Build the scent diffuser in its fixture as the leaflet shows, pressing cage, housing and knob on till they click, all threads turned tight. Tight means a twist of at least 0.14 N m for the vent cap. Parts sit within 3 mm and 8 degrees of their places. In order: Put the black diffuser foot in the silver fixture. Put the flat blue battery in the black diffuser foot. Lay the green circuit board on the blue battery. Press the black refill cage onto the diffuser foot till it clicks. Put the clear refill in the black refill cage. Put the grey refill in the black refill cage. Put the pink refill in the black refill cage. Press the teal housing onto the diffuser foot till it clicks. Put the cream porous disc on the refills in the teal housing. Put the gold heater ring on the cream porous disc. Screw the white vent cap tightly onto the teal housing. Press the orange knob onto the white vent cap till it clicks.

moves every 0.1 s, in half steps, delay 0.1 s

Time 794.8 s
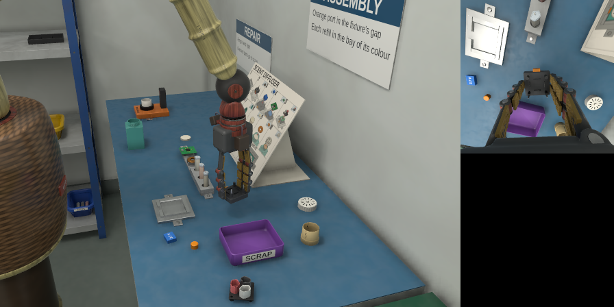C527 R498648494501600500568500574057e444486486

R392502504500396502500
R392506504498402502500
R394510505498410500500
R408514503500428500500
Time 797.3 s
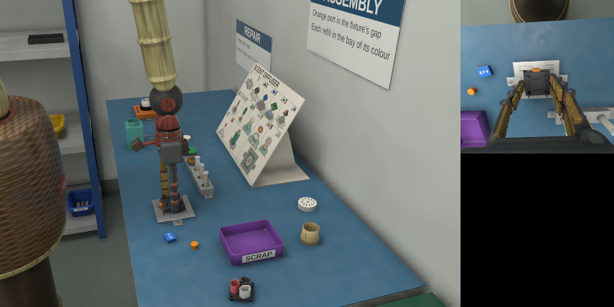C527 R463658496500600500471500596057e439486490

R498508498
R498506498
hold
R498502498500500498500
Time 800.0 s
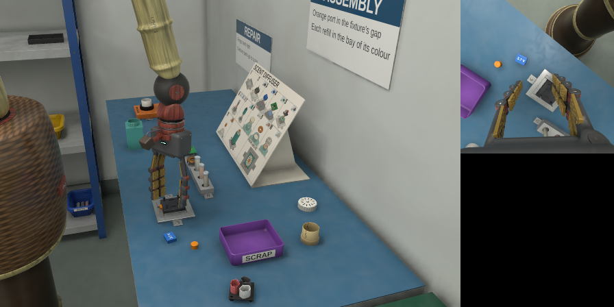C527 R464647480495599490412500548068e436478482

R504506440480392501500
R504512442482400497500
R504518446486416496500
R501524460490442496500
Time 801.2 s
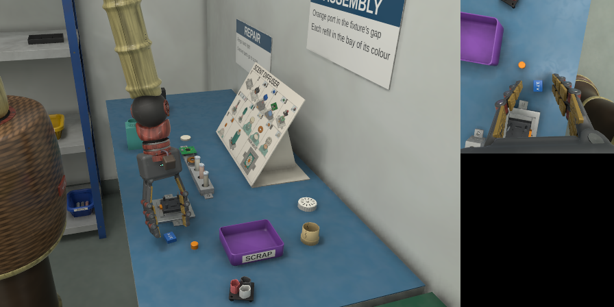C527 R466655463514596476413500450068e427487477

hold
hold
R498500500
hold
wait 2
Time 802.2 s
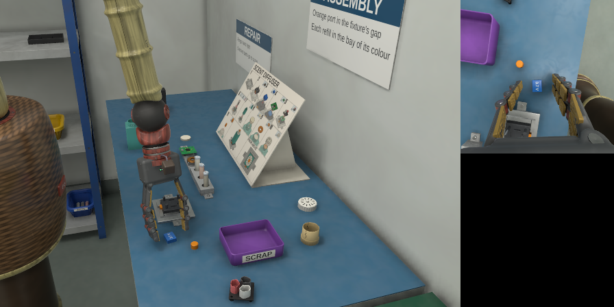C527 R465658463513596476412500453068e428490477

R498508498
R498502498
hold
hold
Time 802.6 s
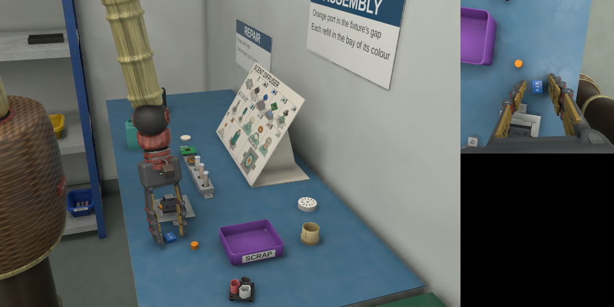C527 R465660463513596476412500453047e429493477

hold
hold
hold
R498498498500500500485
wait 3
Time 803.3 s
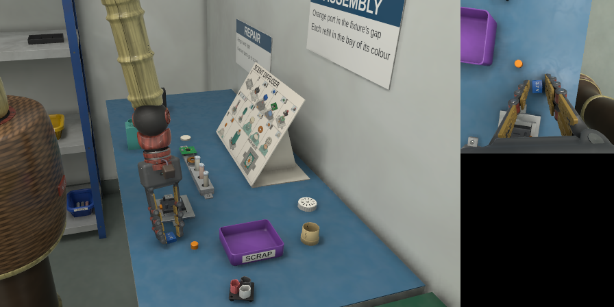C527 R465660463513596475412500453035e429493477

hold
hold
hold
hold
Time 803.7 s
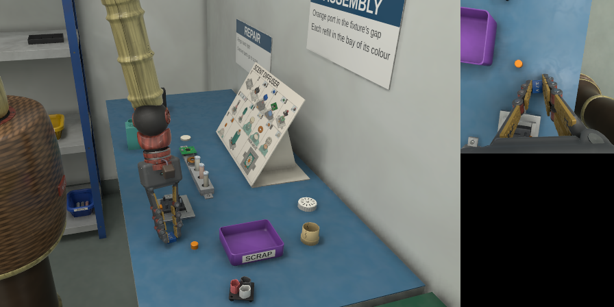C527 R465660463513596475412500453023e429493477

R498496500500500500495
hold
hold
hold
R496474500
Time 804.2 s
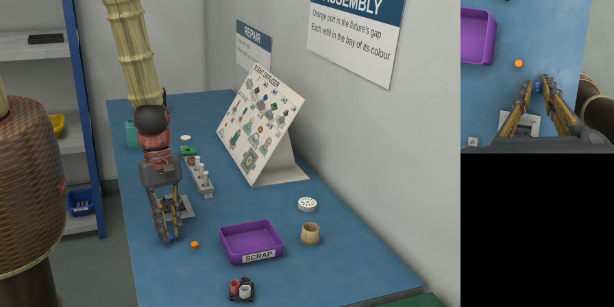C527 R465660463513596475412500453023e429493477

R496452504
R497440516500504498500
R493446530500506500500
R494452548500510500500
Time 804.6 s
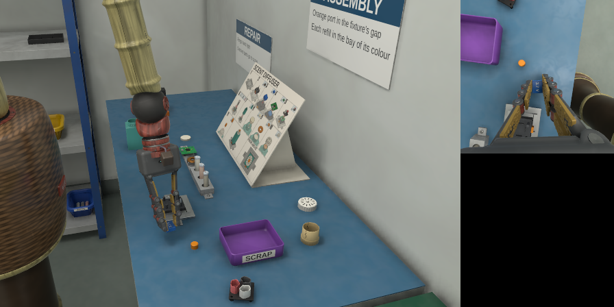C527 R465650466513596475411501455023e426484480

R494458562500512502500
R493468578500514502500
R493476586502514502500
R489488584502514500500
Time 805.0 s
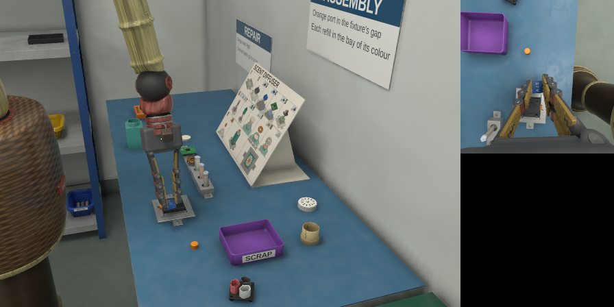C527 R464644479511596474408500462023e426478487

R492496572502512500500
R492508554502508500500
R497516540502504500500
R495530522502502500500
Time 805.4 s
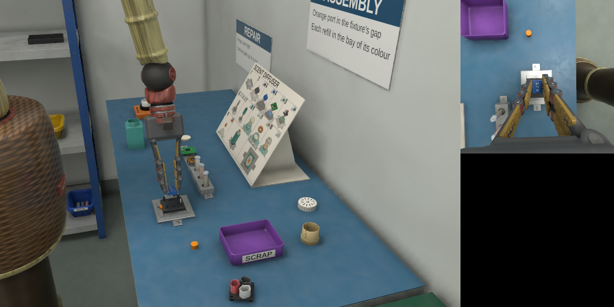C527 R463645492509596473405500469023e426478498

R498536510
R496528502
R498512500
hold
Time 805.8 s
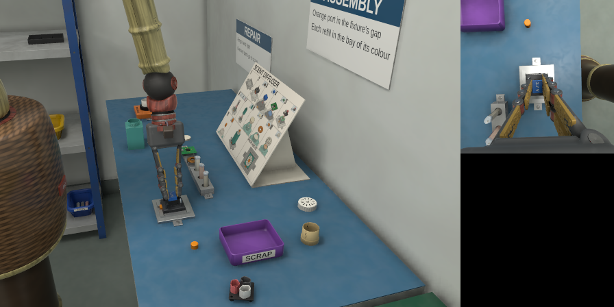C527 R463651495509596474405500469023e428484501

hold
hold
hold
R498504496500502500500
R498510496500504500500
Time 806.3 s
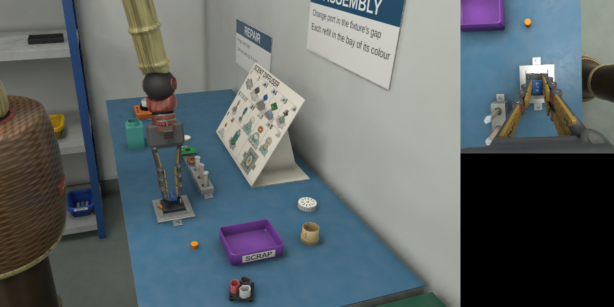C527 R463651495509596474405500469023e428484501

R498510496
R500504498
R500500498
hold
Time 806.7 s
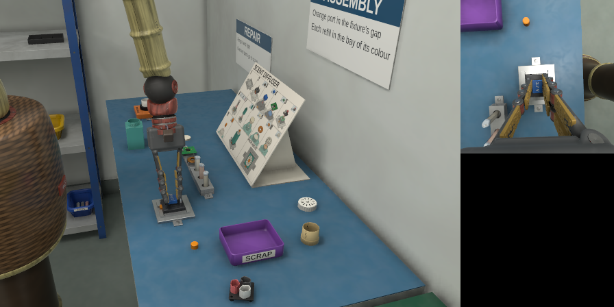C527 R463653495508596474404500471023e430486501

R498498498
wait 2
R498498500
R498500500
R500502498
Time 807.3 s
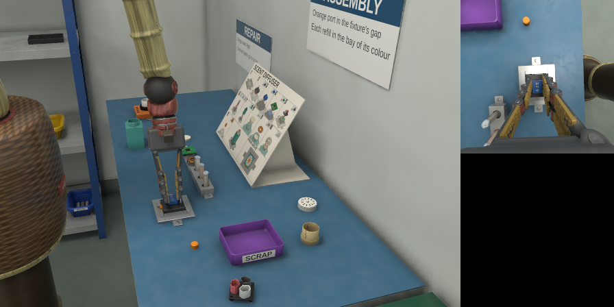C527 R463653495508596474404500471023e430486501

R498504498
R498504498
R498504498
R498502498
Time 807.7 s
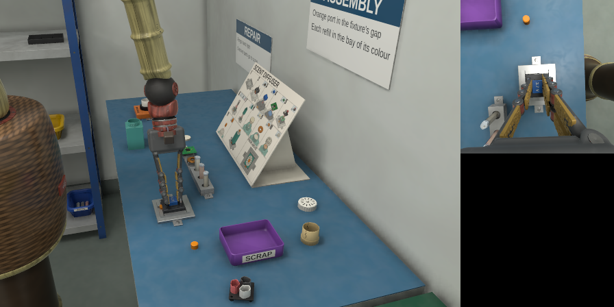C527 R463655495508596474404500471023e430488502

hold
hold
R498498498500502500510
R498498498500502500508
hold
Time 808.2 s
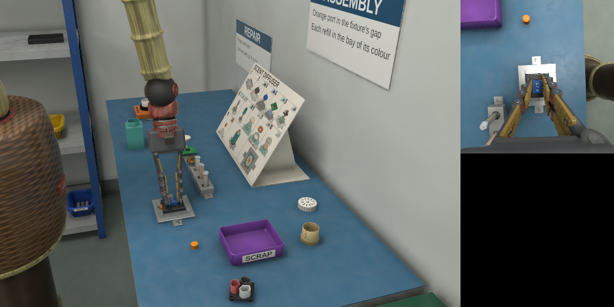C527 R463655495508596473404500471023e430488502

hold
hold
hold
hold
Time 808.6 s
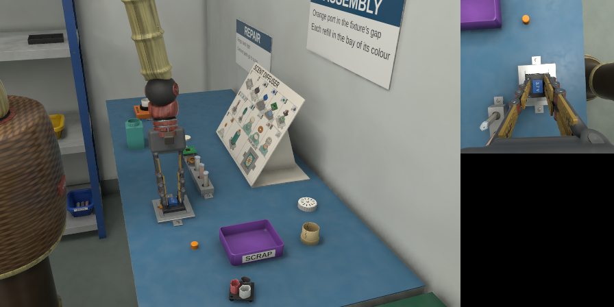C527 R463655495508596473404500472033e430488502

hold
hold
hold
R498474498500500500531
R498454498
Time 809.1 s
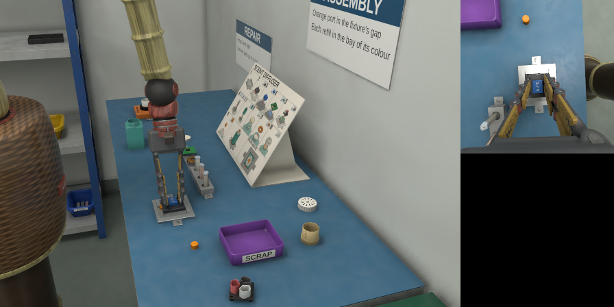C527 R463655495508596473404500472031e430488502

R500448508502502500500
R497462520502506502500
R499472542504514502500
R500476560504526502500
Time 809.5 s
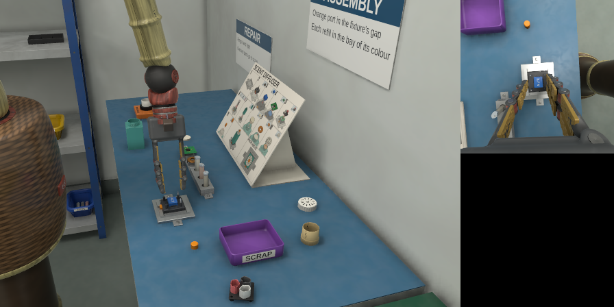C527 R463646498507596474403500474046e428481502

R501476584508540500500
R503478604510554500500
R502480622514568500500
R502484634516580499500
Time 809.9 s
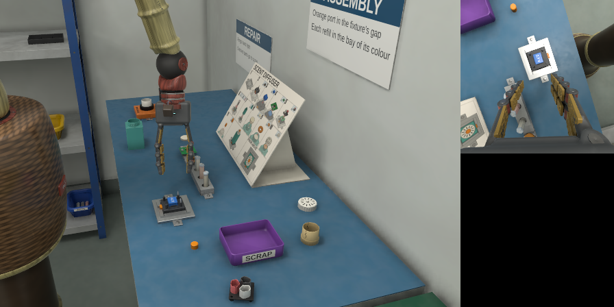C527 R464642516499597477400500504062e427478509

R503488638518588497500
R503492638516590495500
R504498638516588493500
R503502638514584490500
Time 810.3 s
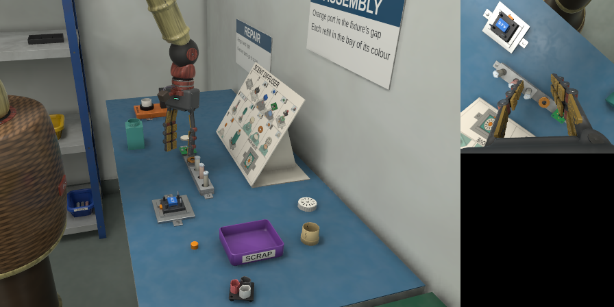C527 R465641543493599490420501559062e426480518

R502508628512574488500
R504512614508564490500
R503518592506548492500
R502524572506536494500
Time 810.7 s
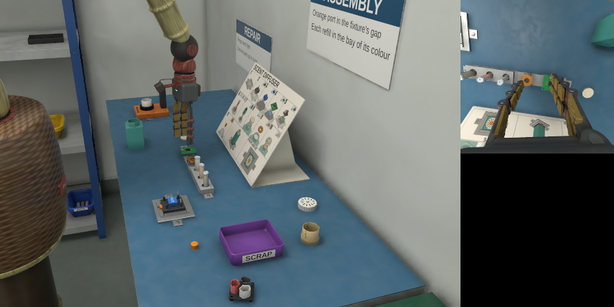C527 R465644570498600498460501592062e423487531

R501530546504522496500
R501530526504512498500
R500522510502504498500
R498510502
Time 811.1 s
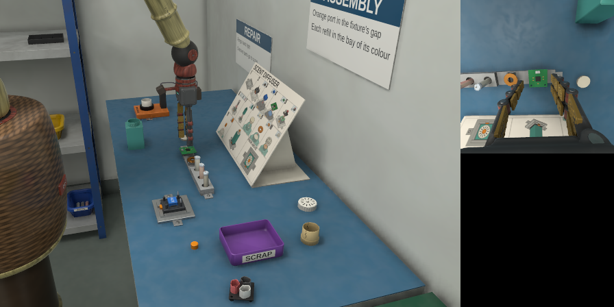C527 R466650577499600500470500595062e423492535

hold
hold
hold
hold
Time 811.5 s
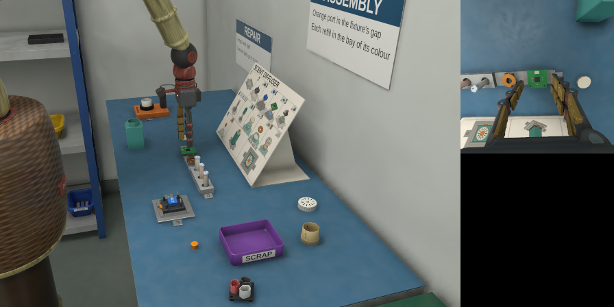C527 R466651578500600500470500595062e423494536

hold
hold
hold
R500494496
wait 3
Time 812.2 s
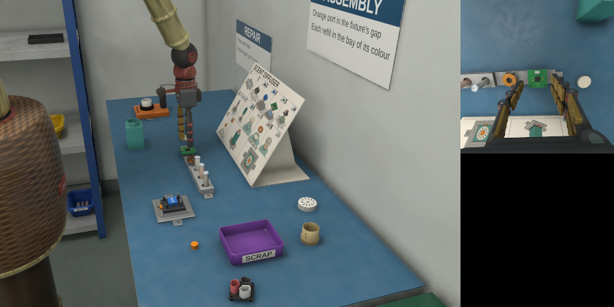C527 R466651577500600500470500595062e424493536

R496514500
R496530500
R496538498
R498532498
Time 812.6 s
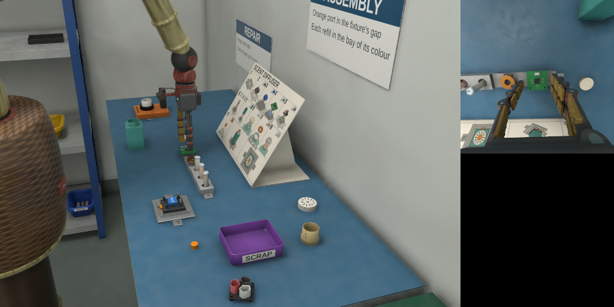C527 R466655578500600500470500595062e424496537

R498518498
R498506498
R498498498
hold
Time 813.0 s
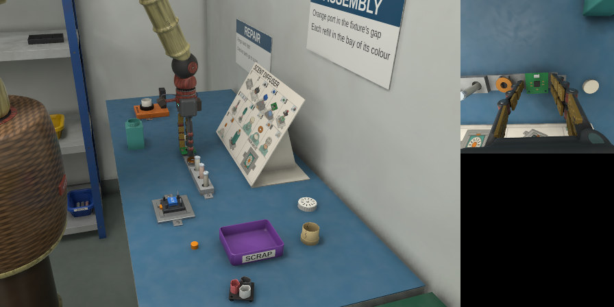C527 R466659578500600500470500595062e425500538

hold
hold
R498496498500500500486
hold
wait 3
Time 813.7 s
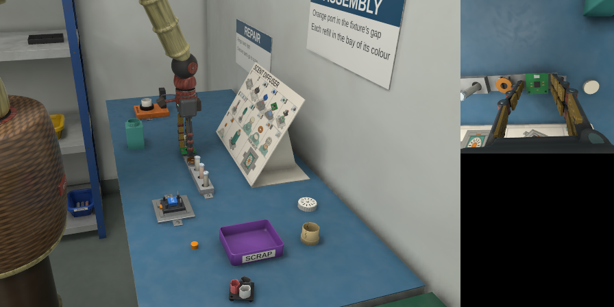C527 R466659577500600500470500595060e425500538

hold
hold
R498496498502500500496
hold
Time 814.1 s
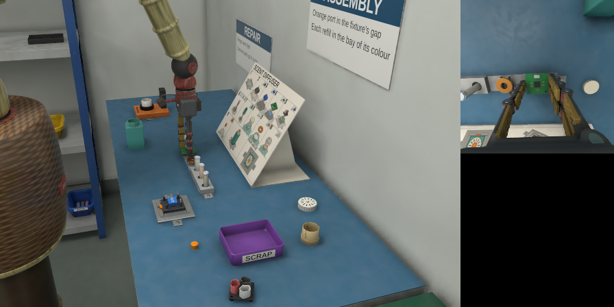C527 R466659577500600500470500595050e425500538

hold
R498470494
R498444490
R499432474
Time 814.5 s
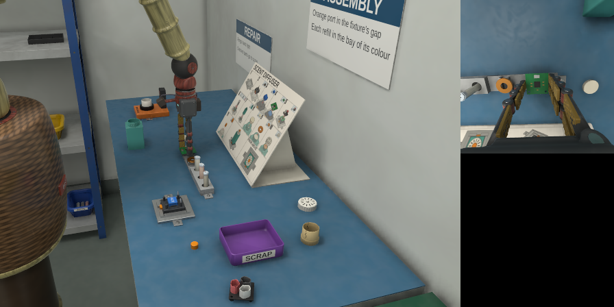C527 R465658577499600500470499595050e425499537

R496442452498502500500
R496454426
R497460406
R496470382
